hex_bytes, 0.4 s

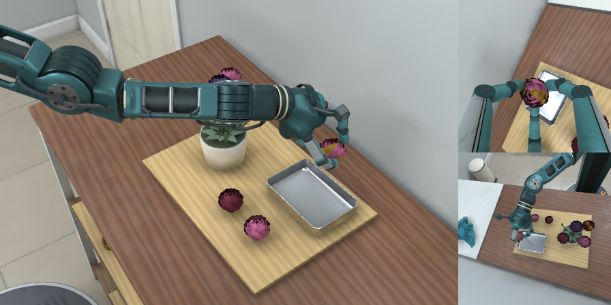R 162 727 753, 55 83 6, -74 52 -42, 43, tips 0 -31 152, 25 15 152, -25 15 152. Base. Camera 915, -3 70 72, 100 4 0

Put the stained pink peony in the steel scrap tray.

79C9229CE800800800CFC8008008008008008007F3800800800800800
